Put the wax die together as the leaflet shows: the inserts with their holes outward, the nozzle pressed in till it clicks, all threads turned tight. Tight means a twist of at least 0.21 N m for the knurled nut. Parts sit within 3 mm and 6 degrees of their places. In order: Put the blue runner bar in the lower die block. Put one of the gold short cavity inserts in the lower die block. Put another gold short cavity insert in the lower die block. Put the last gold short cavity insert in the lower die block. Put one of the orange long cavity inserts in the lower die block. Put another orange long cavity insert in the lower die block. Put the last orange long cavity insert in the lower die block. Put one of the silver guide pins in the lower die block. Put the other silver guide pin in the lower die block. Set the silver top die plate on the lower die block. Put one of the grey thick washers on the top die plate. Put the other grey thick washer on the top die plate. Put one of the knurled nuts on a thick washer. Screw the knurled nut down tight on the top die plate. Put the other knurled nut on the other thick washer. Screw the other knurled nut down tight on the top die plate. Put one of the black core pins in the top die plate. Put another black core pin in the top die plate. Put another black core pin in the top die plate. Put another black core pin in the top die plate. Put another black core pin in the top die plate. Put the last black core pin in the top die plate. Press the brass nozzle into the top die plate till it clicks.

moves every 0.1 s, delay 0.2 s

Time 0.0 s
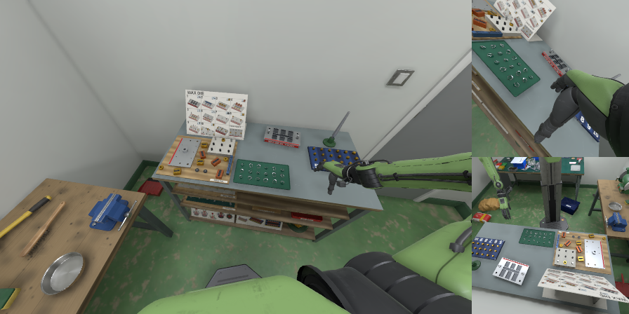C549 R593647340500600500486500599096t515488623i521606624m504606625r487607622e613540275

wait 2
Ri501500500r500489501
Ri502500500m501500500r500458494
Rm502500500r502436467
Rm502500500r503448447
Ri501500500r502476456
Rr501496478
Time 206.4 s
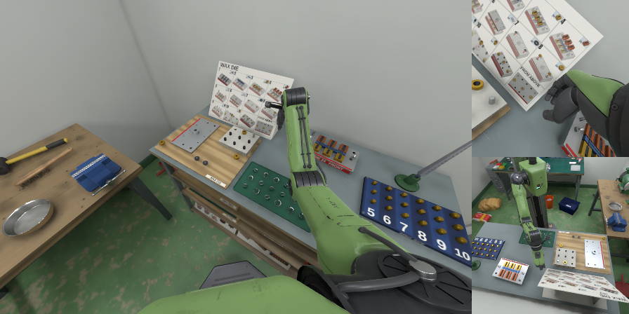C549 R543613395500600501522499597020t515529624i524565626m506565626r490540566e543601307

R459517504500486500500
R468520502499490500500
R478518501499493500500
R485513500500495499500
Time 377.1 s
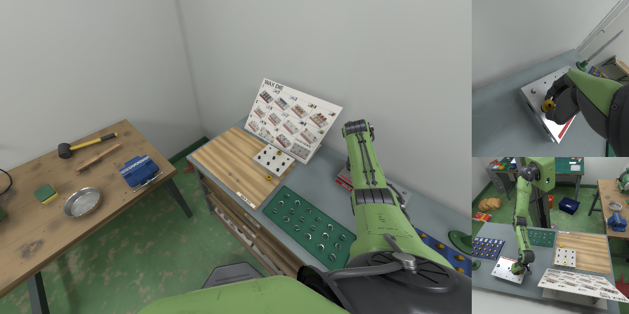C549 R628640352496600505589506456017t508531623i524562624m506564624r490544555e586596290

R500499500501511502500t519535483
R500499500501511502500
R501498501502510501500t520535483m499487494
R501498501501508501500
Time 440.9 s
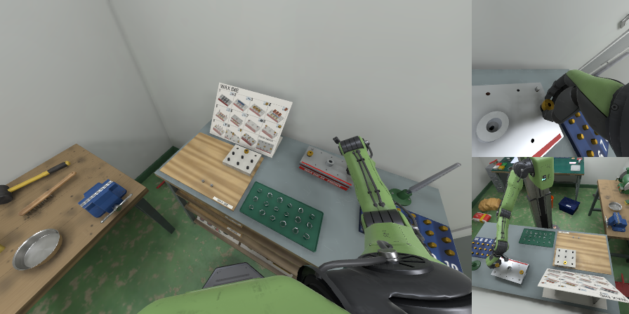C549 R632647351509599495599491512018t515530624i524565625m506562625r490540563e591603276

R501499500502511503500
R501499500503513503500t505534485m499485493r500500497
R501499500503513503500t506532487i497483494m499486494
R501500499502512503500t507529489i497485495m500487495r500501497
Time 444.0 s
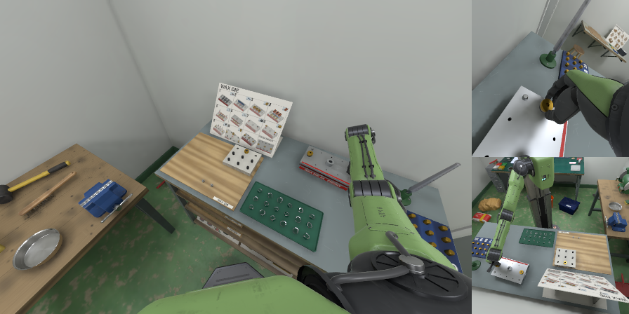C549 R632648350495600508578509438014t511531624i523564625m505557623r490544556e585594293

R501501501500500500500
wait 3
Rt513520493m500499500
Rt507510498i499493498
Rt500499500i500501500m500501500
Rt500498500i500502500m500502500
Rt501497500i500503500m500503500
Rt502497500i500504500m500504500
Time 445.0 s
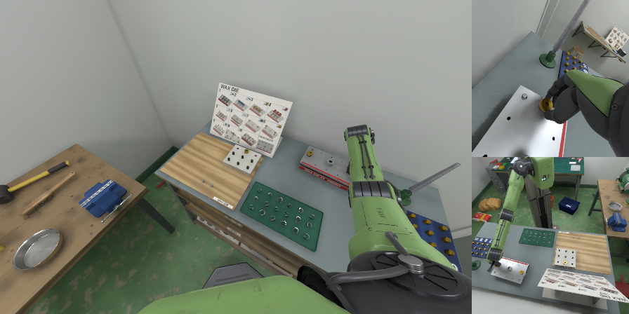C549 R632648350496600508578508438017t510529624i523565625m505557623r490544556e585594293

Rt503492500i500507500m500511501r500499503
Rt505492500i500504500m500511501r500497506
Rt504494500m501509501r500497506
Rt502499500m501504501r500498506
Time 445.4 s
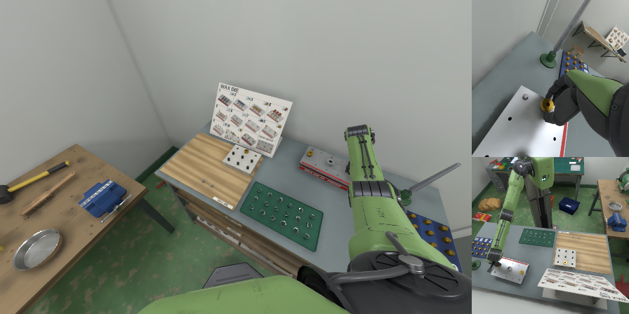C549 R632648350495600508578509438032t513522624i523572625m505567624r490542558e585594293

Rr500499505
hold
Rm500501500r500500502
hold
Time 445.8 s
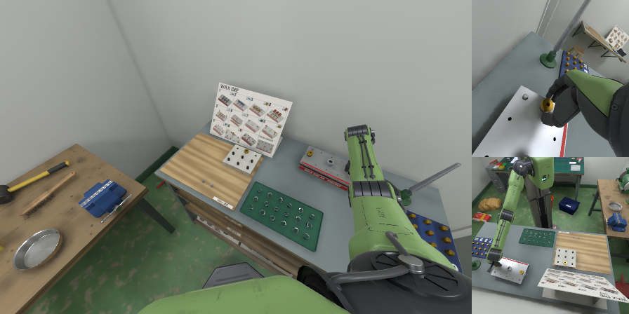C549 R632648350495600508578509438035t515521624i523571625m506571625r490540565e585594293

hold
R501489502
R501479504
R495477507500495500500
R486485508499489501500
R479494509498484502500
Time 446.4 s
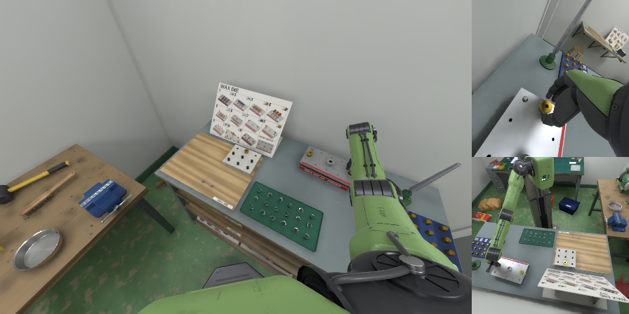C549 R632643351495600508578509438035t515521624i523571625m506572625r490540566e585593293

R475499509497482502500
R473501509497481502500
R473500509498480502500
R472500509498480502500
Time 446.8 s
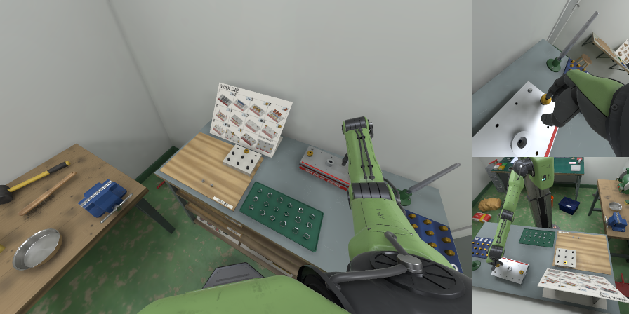C549 R623640354492600504590509457035t515521624i523571625m506572625r490540566e584597291

R471501508499480501500
R471501508499481501500
R472500507499481501500
R471499508499480501500
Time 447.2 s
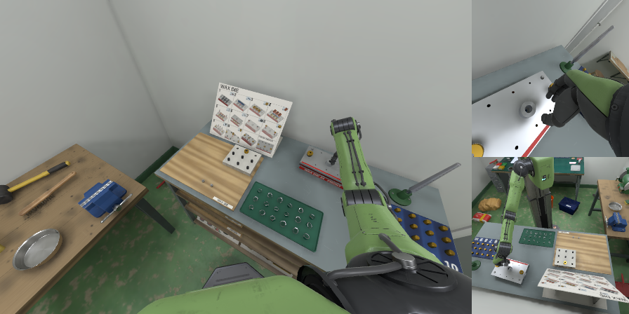C549 R612640357490599499598510484035t515521624i523571625m506572625r490540566e581602289

R471500508499480501500
R470500508500480501500
R470500507500481501500
R469500507501480501500
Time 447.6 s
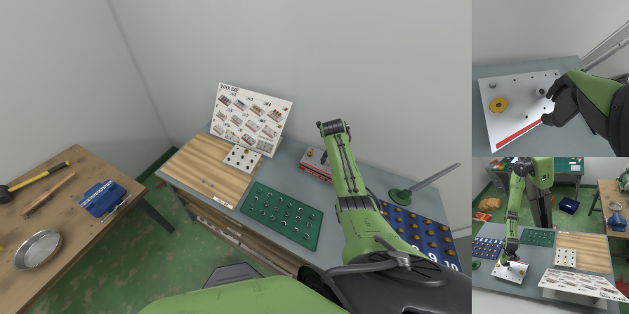C549 R600640360489599494599512511035t515521624i523571625m506572625r490540566e577606287

R469499508501480501500
R469499508501480501500
R468499508501481500500
R467499507502480500500
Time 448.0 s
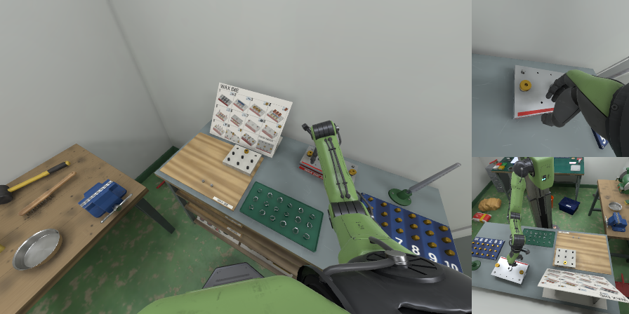C549 R588640363490599492592512538035t515521624i523571625m506572625r490540566e573610285

R466499507502480500500
R465500507502480500500
R465500507502481500500
R464500507501481500500
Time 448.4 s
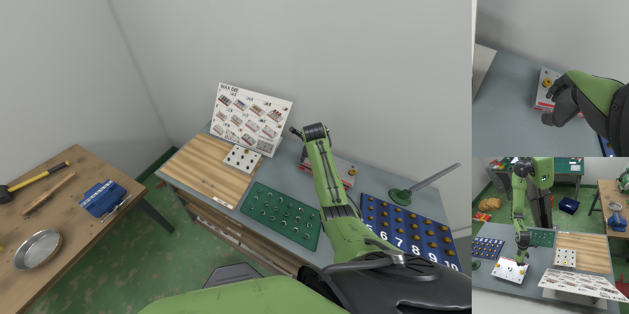C549 R575640366493599492577511563035t515521624i523571625m506572625r490540566e567614284

R463500507502480500500
R463500507502480500500
R462500507502481500500
R461500507502481500500
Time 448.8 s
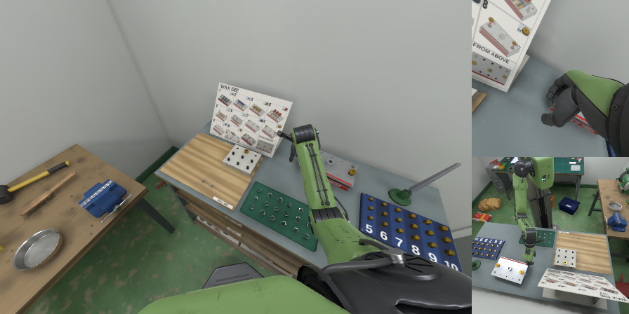C549 R561640369495600493557508582035t515521624i523571625m506572625r490540566e559618284

R460500507503480499500
R461500506503481499500
R462500506503482499500
R466500505503484499500
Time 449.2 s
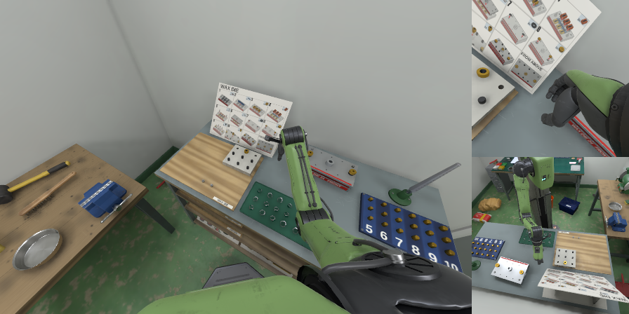C549 R546640372498600495532505595035t515521624i523571625m506572625r490540566e550620284

R471500504503487499500
R479499503502491500500
R485499502502494500500
R492500501501496500500
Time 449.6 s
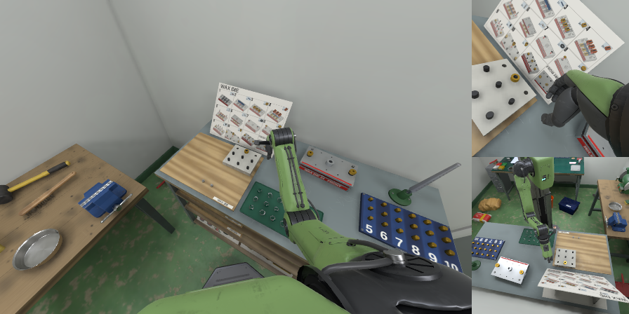C549 R533640374500600499512501599035t515521624i523571625m506572625r490540566e543621284

R497500500
hold
hold
B500500501
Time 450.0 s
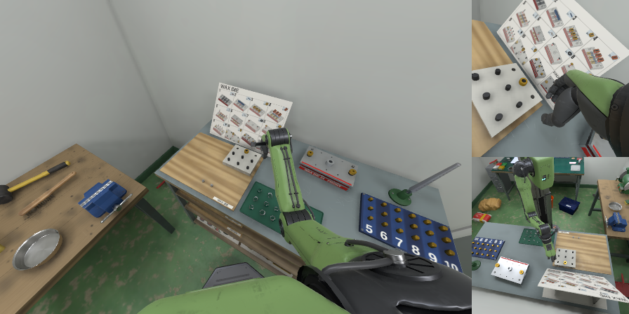C549 R531639375501600500507500600035t515521624i523571625m506572625r490540566e541621284

B500500510
B500500527
R498500500 B500500547
B500500560
R498500501 B500500565
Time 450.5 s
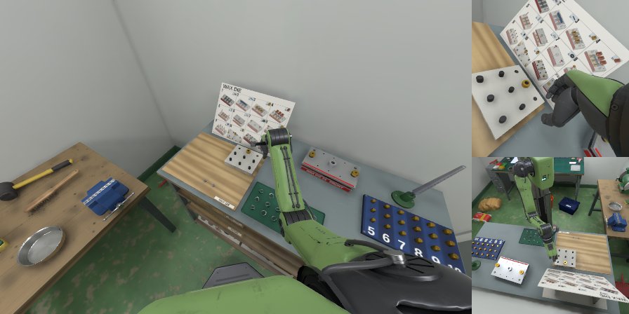C549 R530639375500600500507500600035t515521624i523571625m506572625r490540566e539621285

B500500561
B500500551
B500500534
R501500499
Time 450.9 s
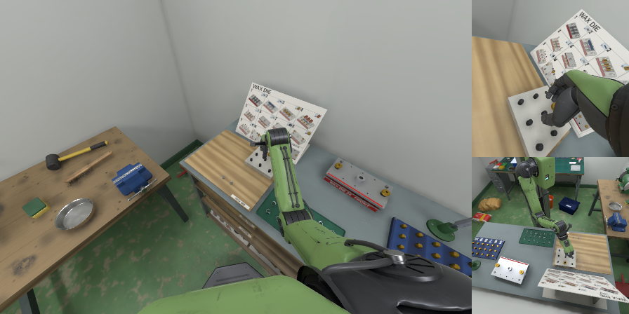C549 R530639375500600500507500600035t515521624i523571625m506572625r490540566e540621285

R502500499
hold
hold
hold
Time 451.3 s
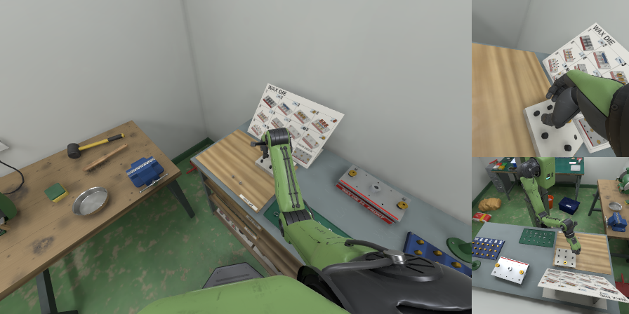C549 R531639375501600500507500600035t515521624i523571625m506572625r490540566e541621284

hold
R498506500t500504500i500495500m500495500
R497512499500499500500
R496517499i500495500
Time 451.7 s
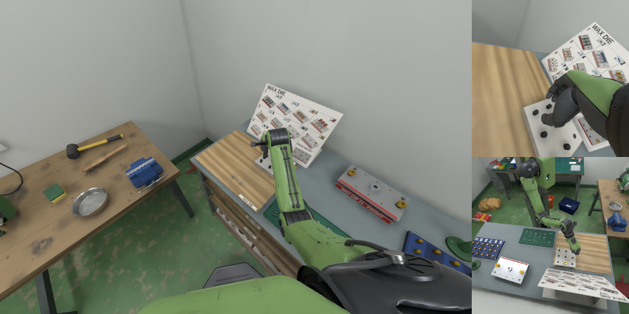C549 R531639375501600500507500600035t515521624i523571625m506572625r490540566e541621284

R497517499500499500500t500503500i500497500m500497500
R498515499t500503500
R499510500m500498500
R499506500500500500500t501507499i500496499m500496499
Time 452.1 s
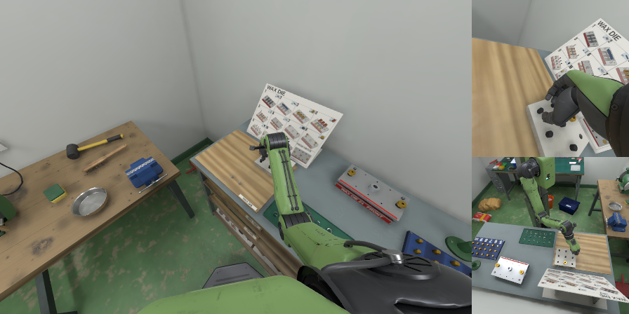C549 R529646374500600500506500600025t515526624i523566625m506567625r490540566e540623282

Rt500501500i501500500m500499500
Rt501508499i500496499m500496499r500500499
R500499500t499498501i500502501m500502501r500500501
R500500500
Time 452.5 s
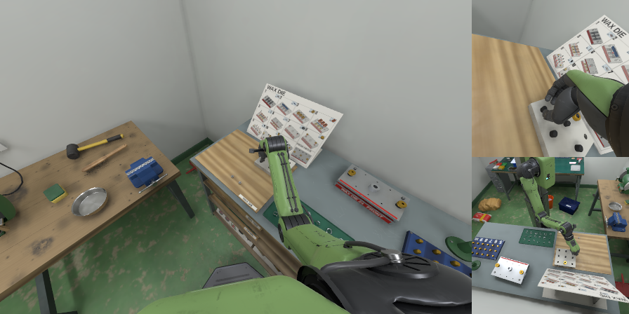C549 R529648374500600500505500600018t516530624i524564625m506564625r490540566e540623281

R500505500t499496501r500500501
R499510499i500501500m500501500
R499512499500499500500
R500510500
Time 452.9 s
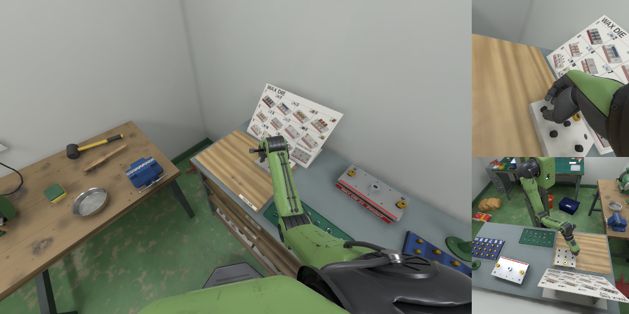C549 R529649374500600500505500600021t515529624i524565626m506565626r490540566e540623281

R500506500
hold
hold
Rt500505500i500495500m500496500
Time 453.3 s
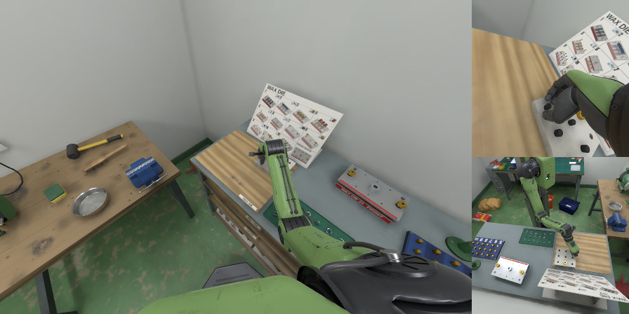C549 R529653374500600500505500600021t515529624i524565626m506565625r490540566e540624280

Rt500506500i500494500m500495500
Ri500494500m500495500
Rt500505500i500494500m500495500
Rt500505500i500494500m500495500
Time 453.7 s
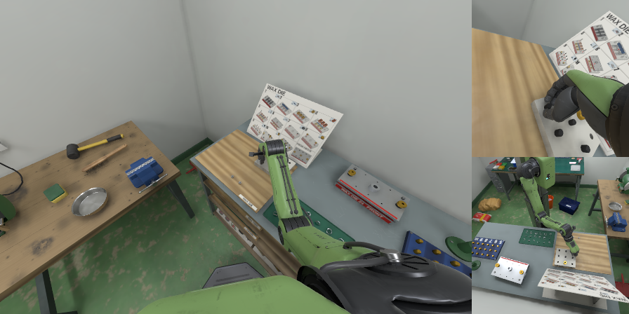C549 R529653374500600500505500600011t515534624i524560626m506561625r490540566e540624280

Rt500505500i500494500m500495500
Rt500501499i500498499m500499499
Rt501507497i499496498m500497498r500500499
Rt502513495i498495497m500495497r500500497
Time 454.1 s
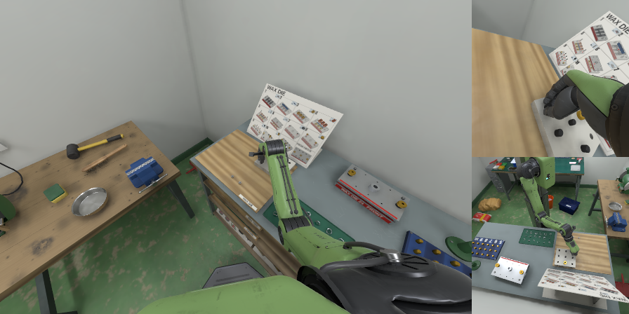C549 R529653374500600500505500600006t515535625i524555626m506557626r490540566e540624280

Rt502516494i498493497m499494497
Rt502514495r500500497
Rm499493497r500500497
Rr500500497
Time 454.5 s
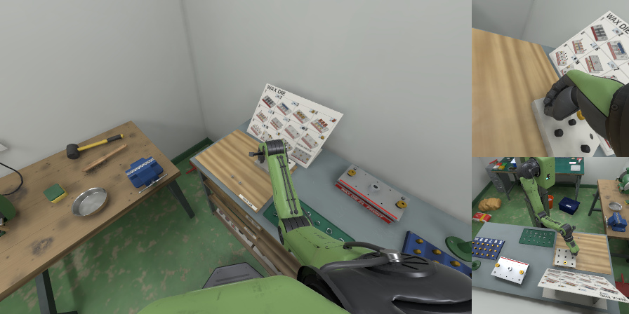C549 R529653374500600500505500600003t515538624i524555625m506557625r490540563e540624280

Rr500500497
hold
R500498500t501513496r500501497
R500490500
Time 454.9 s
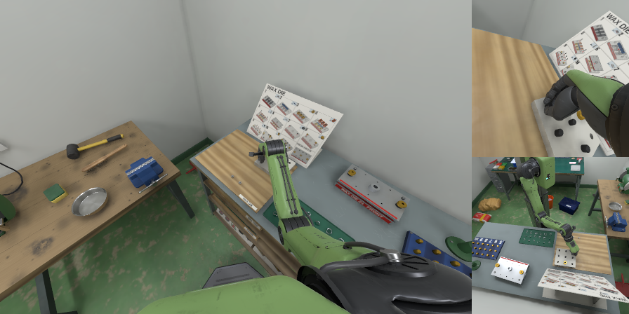C549 R529653374500600500505500600003t515538624i524555625m506557625r490540560e540624280

R501479500500501500500
R504468500500502500500r500501498
R509462500500505500500
R523465499500510500500
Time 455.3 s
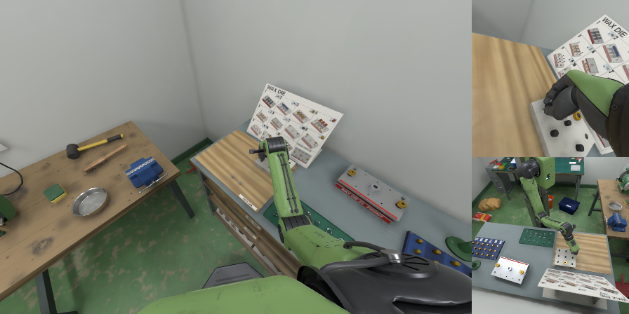C549 R530645374500600500506500600003t515538624i524555625m506557625r490541557e541623282

R538471497499516500500t501512496r500501499
R546477495499519500500
R547481494499519500500
R545487493499519499500
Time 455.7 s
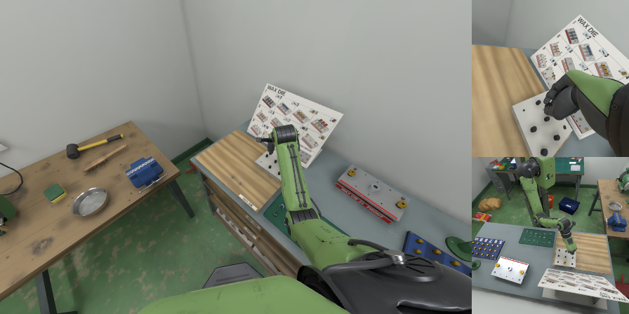C549 R542633373500600500525500597003t515538624i524555625m506557625r490543556e549619286

R544492492498519499500
R544496491498519499500
R545500491497519499500
R545503491497519499500
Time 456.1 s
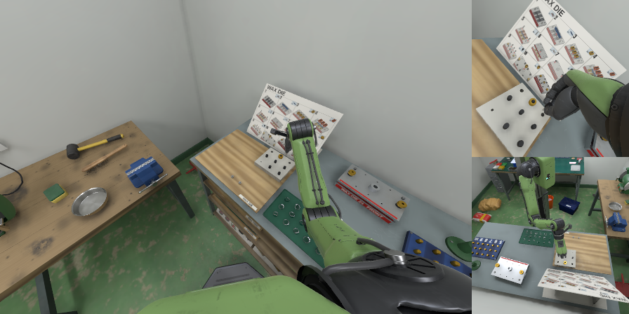C549 R560629370500600498550502586003t515538624i524555625m506557625r490543556e561616286

R544505491497519499500
R544506490497519498500
R544507490497519498500
R544506490498519498500
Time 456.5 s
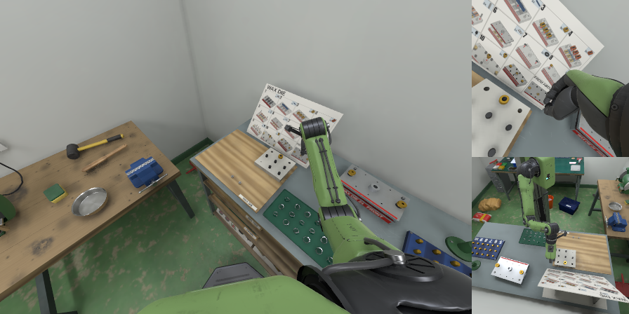C549 R578631366500600493572504570003t515538624i524555625m506557625r490543556e571612285

R544505490498519498500
R545504490498519498500
R545503491499519498500
R545502491500519497500
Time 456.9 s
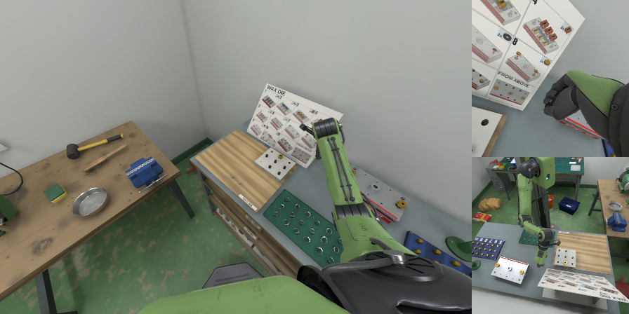C549 R596633362501600490588504548003t515538624i524555625m506557625r490543556e579608284

R545501491501519497500
R545500491502519497500
R546500491502519497500
R547500490503519497500
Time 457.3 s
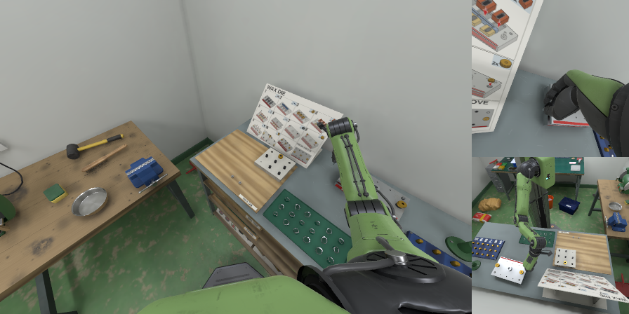C549 R614634358501600491597501522003t515538624i524555625m506557625r490543556e585602284

R547500489503519497500
R547500487504518497500
R545501486504517497500
R540502486504515497500
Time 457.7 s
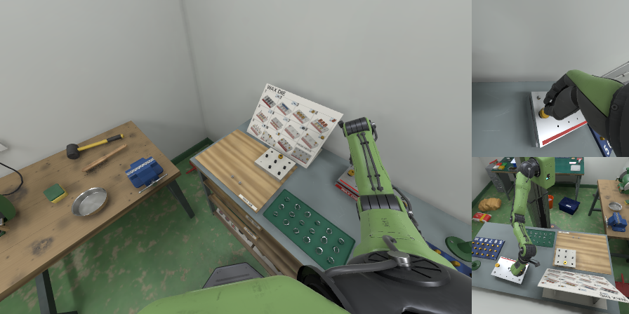C549 R633634354502600495600497496003t515538624i524555625m506557625r490543556e590596285

R533502487503512498500
R524501490502509498500
R516500492502506498500
R508500495501503499500
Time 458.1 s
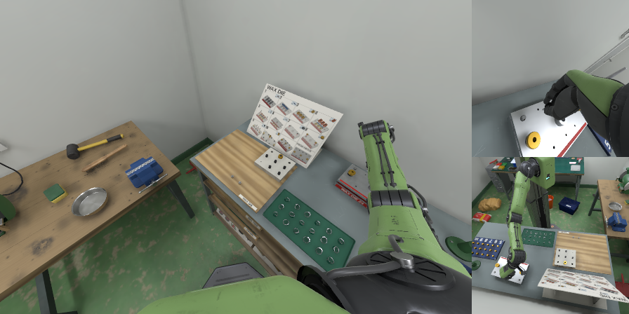C549 R647635349504600498597495478003t515538624i524555625m506557625r490543556e594591285

hold
hold
R499500500
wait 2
R497509503501499500500
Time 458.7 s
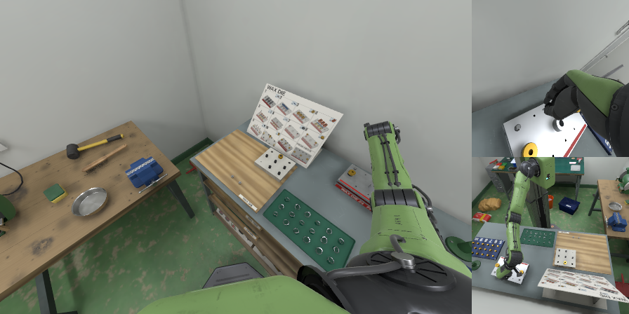C549 R650635348505600499597495475003t515538624i524555625m506557625r490543556e594591285

R495517506502498501500
R495518505502498501500
R498512503501498500500
R499506501
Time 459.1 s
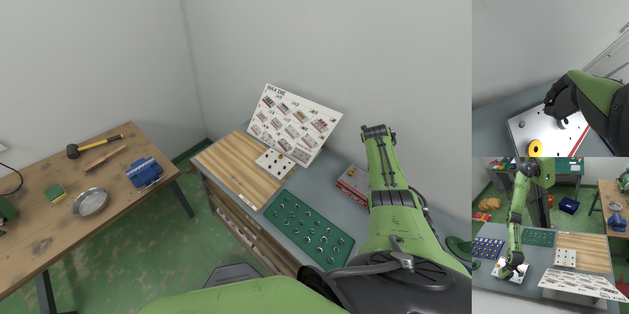C549 R648640350504600501597496477003t515538624i524555625m506557625r490543556e593593285

hold
hold
hold
R500501500500499499500
R499502500500497498500
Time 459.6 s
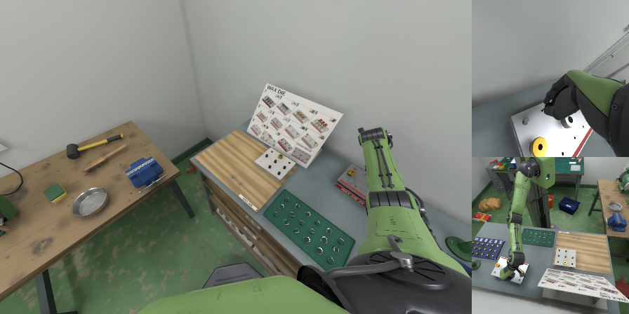C549 R648642350505600502597496478003t515538624i524555625m506557625r490543556e593593285

hold
hold
R500500500
R500502500
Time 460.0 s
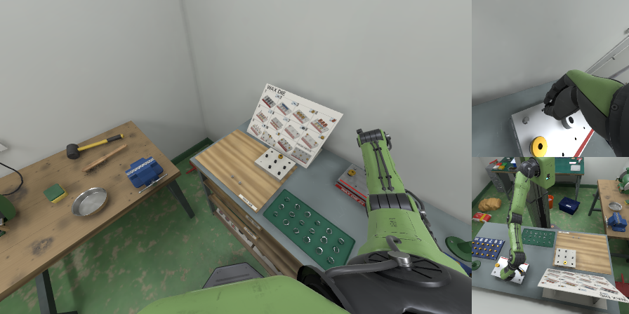C549 R648642350506600502598494481003t515538624i524555625m506557625r490543556e593594284

R500503500
R500503500500499500500
Rt500512496i498492497
hold
hold
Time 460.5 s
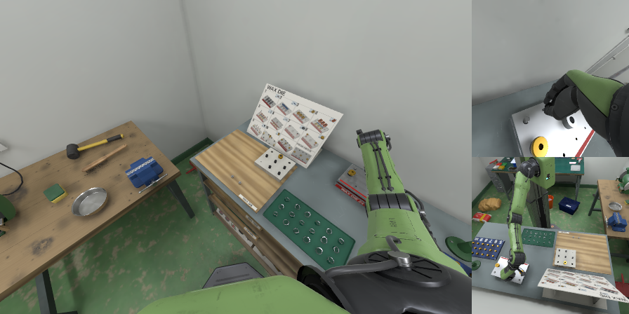C549 R648644350506600502598494481003t515538624i524555625m506557625r490543556e593595284

R500501500
R500503500
R500504500
hold
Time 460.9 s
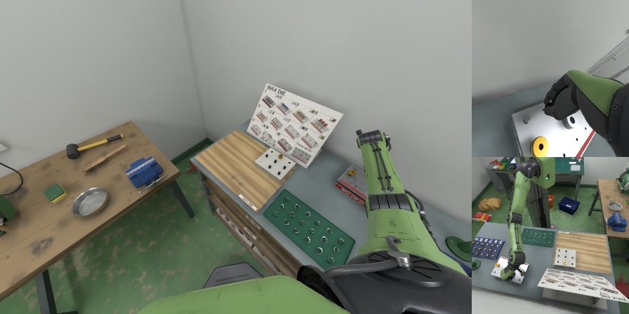C549 R648644350506600502598494481003t514538624i524555625m505557625r490543556e593595284

R499502500
R499503500500499500500
R500504500
hold
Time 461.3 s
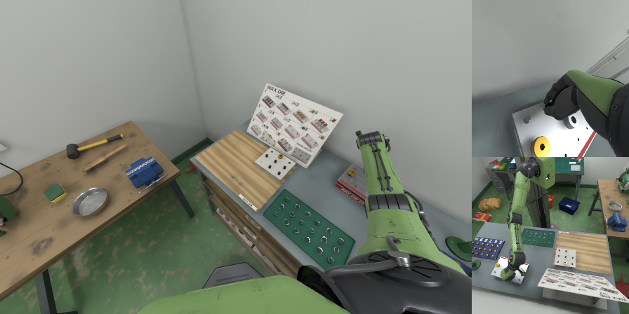C549 R648645350506600502598495482003t514538624i524555625m505557625r490543556e592595284

R500502500
R499503500500499500500
R499505500
R499505500500499500500
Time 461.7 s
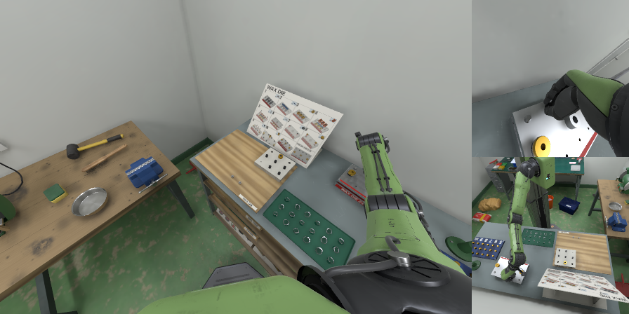C549 R648646350506600502598495482003t514538624i524555625m505557625r490543556e592595284

R500504500500499500500
hold
hold
R499500500
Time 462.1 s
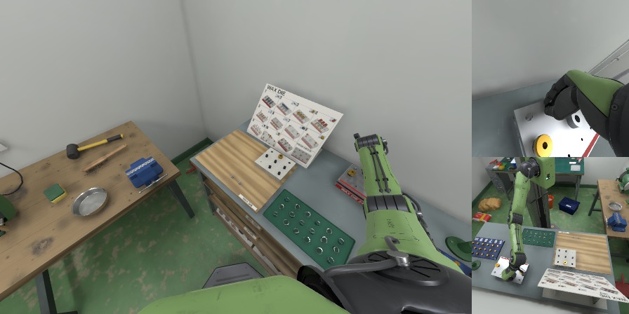C549 R648648350506600502599495484003t514538624i524555625m505557625r490543556e592596283

hold
Rt501506498i499497499m500496498
Rt500499500i500499500m500499500
Rt500498500i500502500m500502500
